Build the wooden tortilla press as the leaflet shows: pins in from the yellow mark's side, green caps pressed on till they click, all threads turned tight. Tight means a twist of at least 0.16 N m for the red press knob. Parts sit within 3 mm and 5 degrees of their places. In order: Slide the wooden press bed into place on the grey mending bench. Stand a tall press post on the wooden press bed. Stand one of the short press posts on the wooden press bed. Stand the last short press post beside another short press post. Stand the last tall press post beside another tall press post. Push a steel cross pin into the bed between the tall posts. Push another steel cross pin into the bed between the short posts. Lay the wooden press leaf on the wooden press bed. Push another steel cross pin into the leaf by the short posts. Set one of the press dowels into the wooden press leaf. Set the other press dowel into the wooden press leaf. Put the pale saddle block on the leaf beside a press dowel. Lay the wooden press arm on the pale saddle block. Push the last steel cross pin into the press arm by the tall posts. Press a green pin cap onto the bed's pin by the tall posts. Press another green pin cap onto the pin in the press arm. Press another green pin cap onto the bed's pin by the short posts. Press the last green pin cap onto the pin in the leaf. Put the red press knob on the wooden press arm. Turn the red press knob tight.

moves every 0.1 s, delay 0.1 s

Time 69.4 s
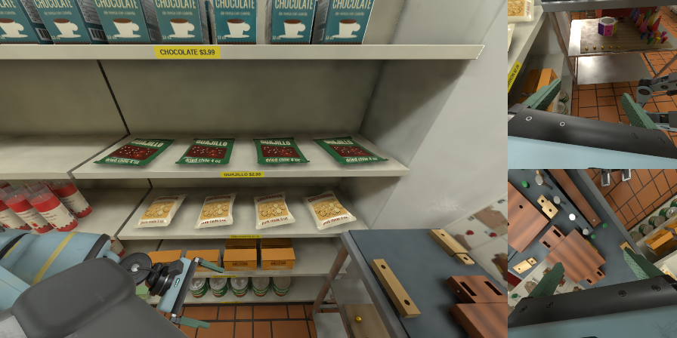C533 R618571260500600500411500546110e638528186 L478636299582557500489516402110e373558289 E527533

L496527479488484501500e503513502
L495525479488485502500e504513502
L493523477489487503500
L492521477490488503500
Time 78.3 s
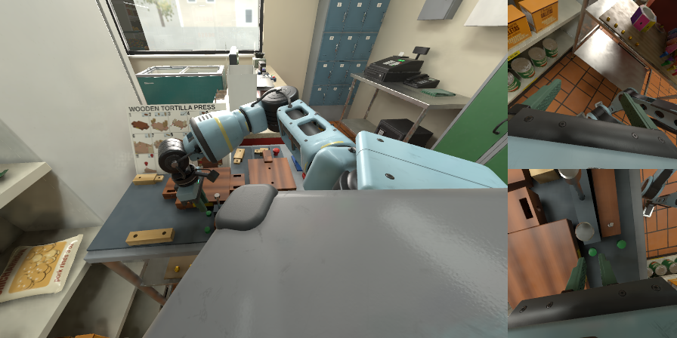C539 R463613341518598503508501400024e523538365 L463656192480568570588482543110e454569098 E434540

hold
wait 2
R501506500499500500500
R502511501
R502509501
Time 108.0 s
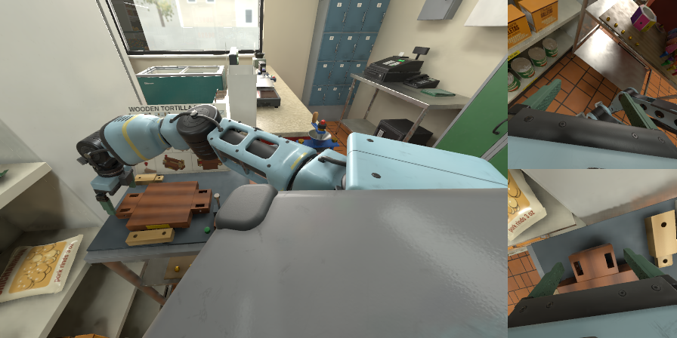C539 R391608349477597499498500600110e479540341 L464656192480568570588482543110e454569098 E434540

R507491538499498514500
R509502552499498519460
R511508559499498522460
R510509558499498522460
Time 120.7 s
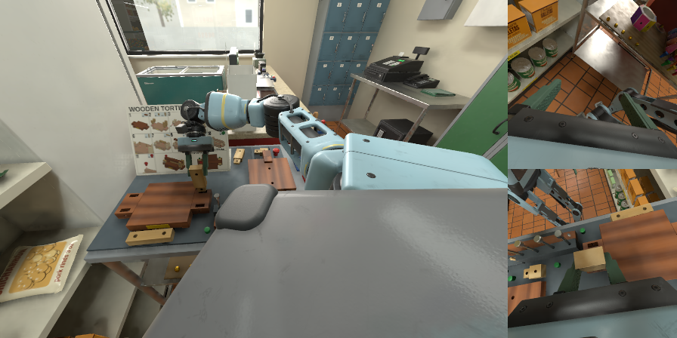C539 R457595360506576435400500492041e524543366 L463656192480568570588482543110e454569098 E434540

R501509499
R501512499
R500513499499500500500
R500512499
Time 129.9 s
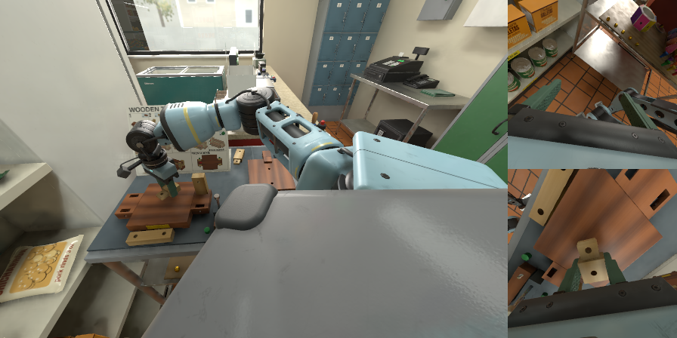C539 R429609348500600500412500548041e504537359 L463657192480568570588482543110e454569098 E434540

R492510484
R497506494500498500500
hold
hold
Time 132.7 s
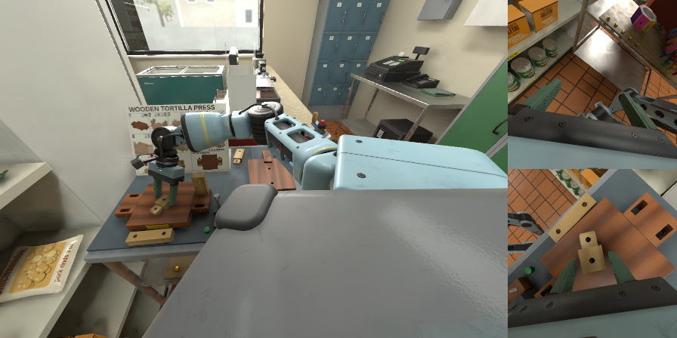C539 R428611346479587456410501543058e515548363 L463656192480568570588482543110e454569098 E434540

hold
hold
hold
R500506498
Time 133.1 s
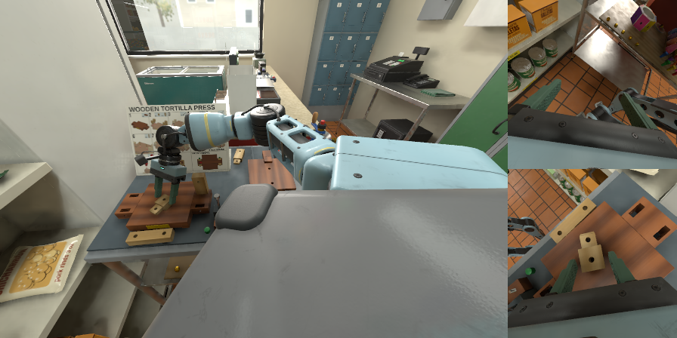C539 R428611346479587455410500543058e515548363 L463656192480568570588482543110e454569098 E434540

R499511496500500500460
R499509497500500500460
R499503499500500500460
R500501500500500500490
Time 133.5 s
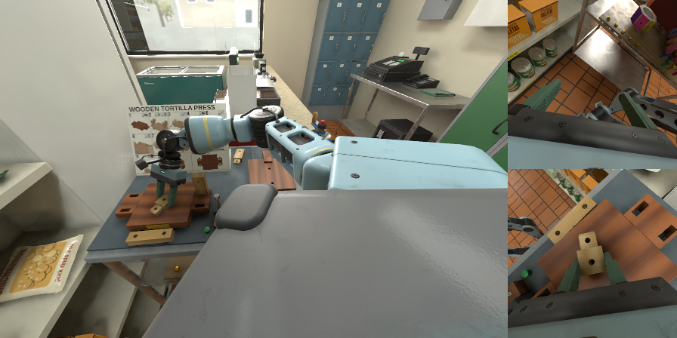C539 R428614345479587455410500543041e515550363 L463656192480568570588482543110e454569098 E434540

R500501500500500500490
R500501500500500500490
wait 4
R500493500
R499485500501500500500
R496475501505498498500e494483499
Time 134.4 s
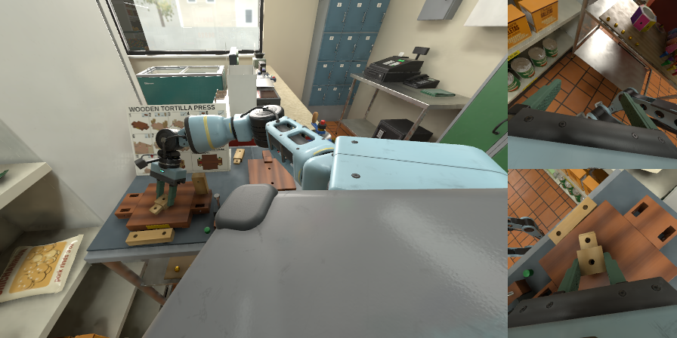C539 R428610345479587455410500543041e515548363 L463656192480568570588482543110e454569098 E434540

R492471502510495495500
R484474505518492493500
R479482507526490490500
R477490508530489490500
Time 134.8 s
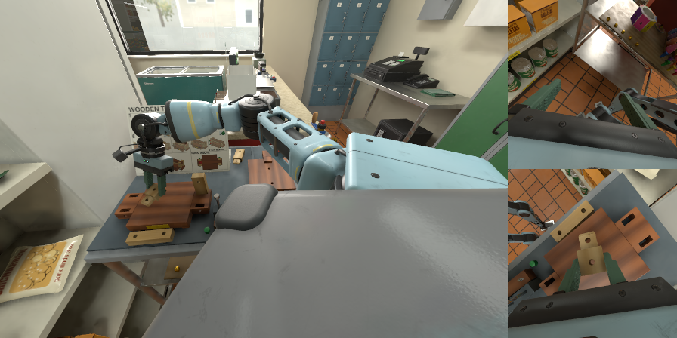C539 R421600347492597478406500533041e503539358 L463656192480568570588482543110e454569098 E434540

R475495509532488491500
R475498510533488492500
R476498510533489493500
R476498510533489495500e466490467
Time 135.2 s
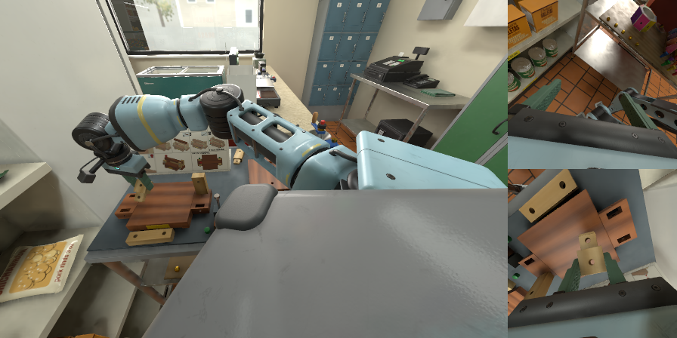C539 R411598351504597525401500516041e485532345 L463657192480568570588482543110e454569098 E434540

R476498509533489496500
R475497508534489498500
R475499508533490499500
R477504507531491500500
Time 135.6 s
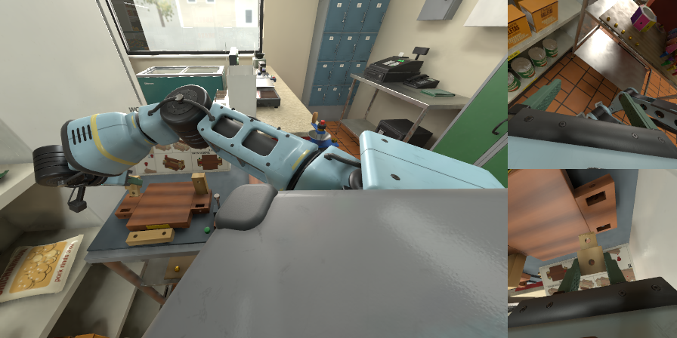C539 R400597355500572569400500500041e472532331 L463657192480568570588482543110e454569098 E434540

R480509505527492501500e483524476
R487512502517495501500e491524486
R495511501508498501500
R499506501503499500500
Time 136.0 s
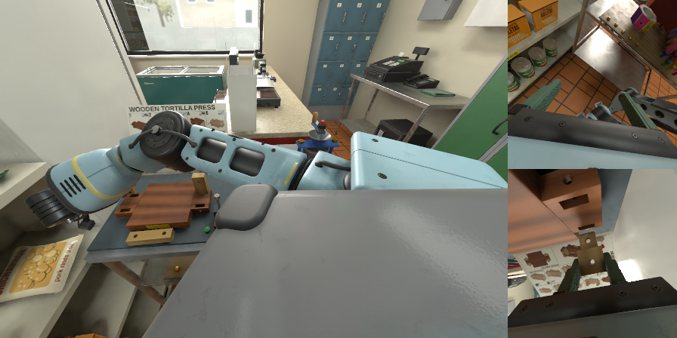C539 R394600357494550586400500492041e467540323 L464656192480568570588482543110e454569098 E434540

hold
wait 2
R500501500
hold
hold
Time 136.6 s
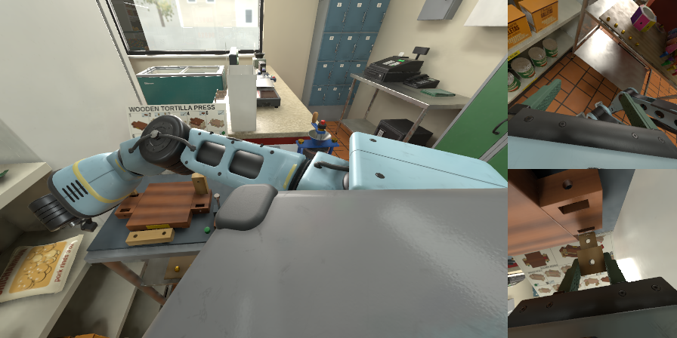C539 R394601357493550586400501492041e467541323 L463656192480568570588482543110e454569098 E434540

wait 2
R500501500
R500502500
R500504500500500501500
R500507500
R500510500
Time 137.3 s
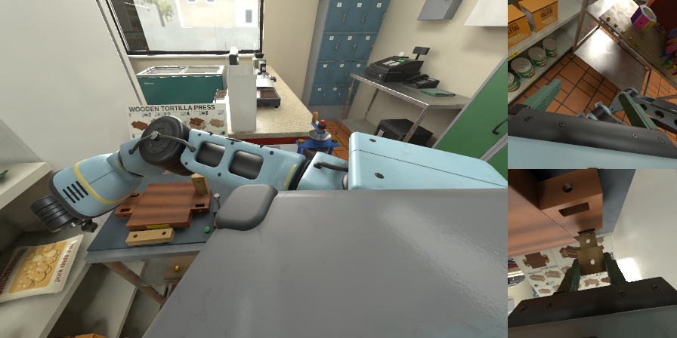C539 R394602357493550586400500492041e467542323 L463656192480568570588482543110e454569098 E434540

R500511500
R500512500
R500512500e501512500
R500511499e501513501
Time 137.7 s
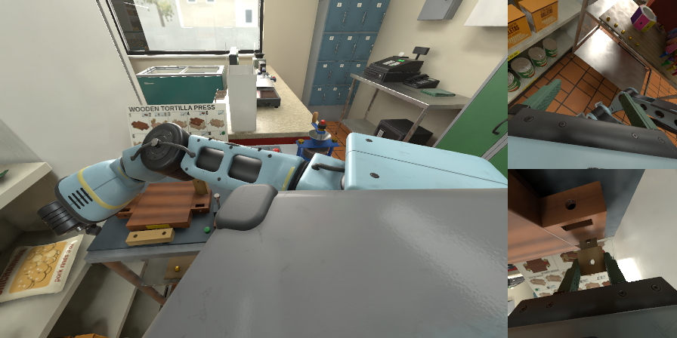C539 R394607357493550586400500492041e466547322 L463656192480568570588482543110e454569098 E434540

R500508500
R500505500
hold
R500503500
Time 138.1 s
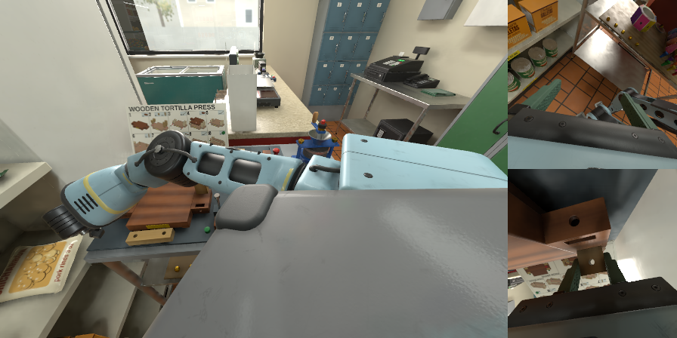C539 R394609357493550586400500492041e466549322 L463656192480568570588482543110e454569098 E434540

hold
hold
R500503500499500500512
hold
hold
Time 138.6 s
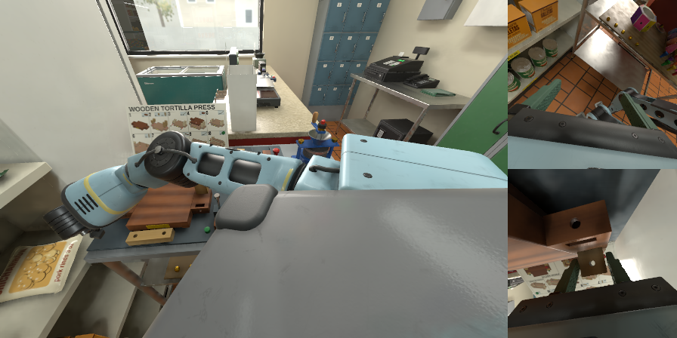C539 R394610356493550586400500492053e467549322 L464656192480568570588482543110e454569098 E434540

hold
hold
hold
R500496498
R500492495
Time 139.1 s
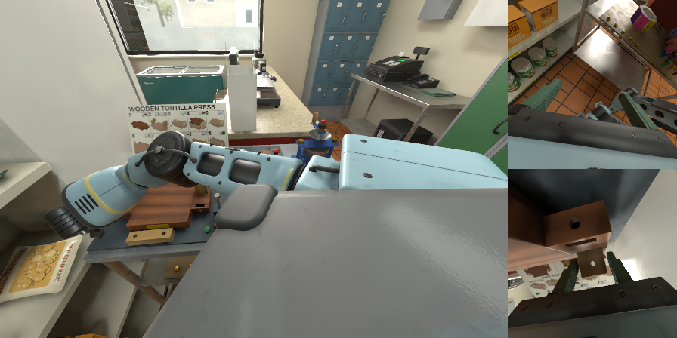C539 R394610356493550586400500492053e467548322 L464656192480568570588482543110e454569098 E434540

R501485492
R502480490
R507474490498500500500
R514470492496500500500
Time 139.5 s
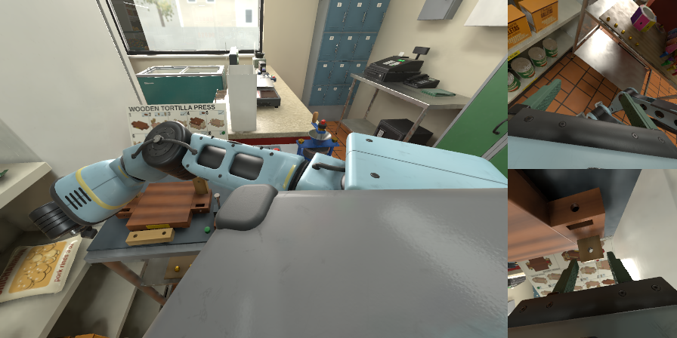C539 R396601352493551585400500492053e468541324 L464656192480568570588482543110e454569098 E434540

R524466497493500500500
R534467500489501499500
R543479501482501498500
R550493500475500498534
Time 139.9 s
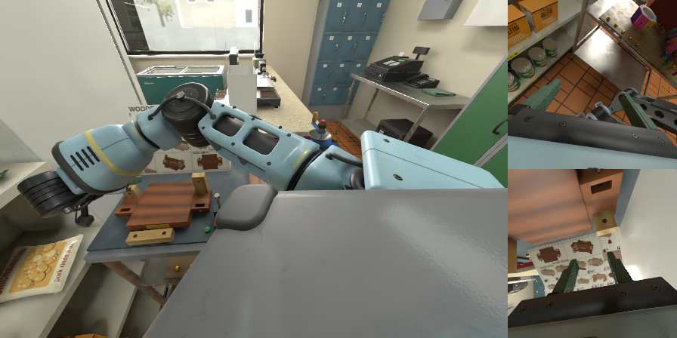C539 R410589351494565575400500492053e480528340 L464656192480568570588482543110e454569098 E434540

R555504498471500498500
R558510496470501498500
R560512496472501498500
R561512498475501497500
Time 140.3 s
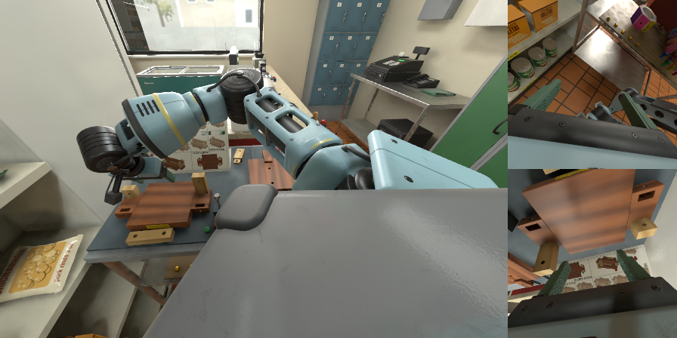C539 R434592350496591542400499493087e506528358 L464656192480568570588482543110e454569098 E434540

R561511499478500497500
R561511501480500498500e568510518
R559511504482501498500
R559511505482501498500
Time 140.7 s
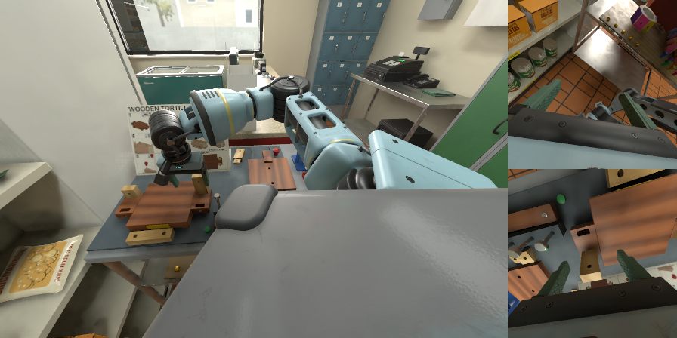C539 R460596350498599513400499493087e534533367 L463656192480568570588482543110e454569098 E434540

R559513506479501498500
R557513507476500498500
R556514509477500498500
R555515511480501498500
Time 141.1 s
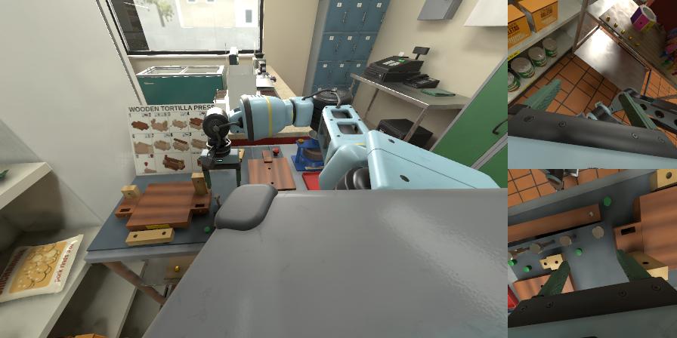C539 R486602354501598480400500494087e563541364 L463656192480568570588482543110e454569098 E434540

R553515512486500499500
R551517512492500499500
R541520509e530508484
R527521505499500499500e518507490
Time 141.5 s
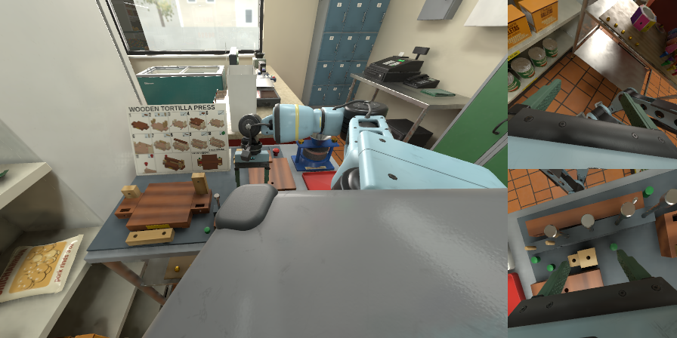C539 R507610358502594466400500495087e580545357 L463656192480568570588482543110e454569098 E434540

R512517502e507505495
R504513500e500501500
R500507500
hold
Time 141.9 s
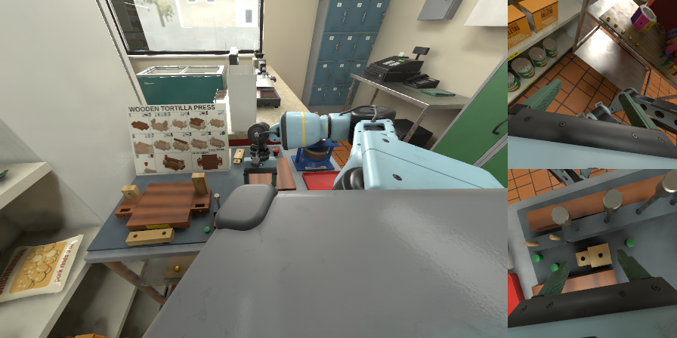C539 R511615359502594465400500495087e582546356 L463656192480568570588482543110e454569098 E434540

hold
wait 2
R500504499
R500509498
R500514498
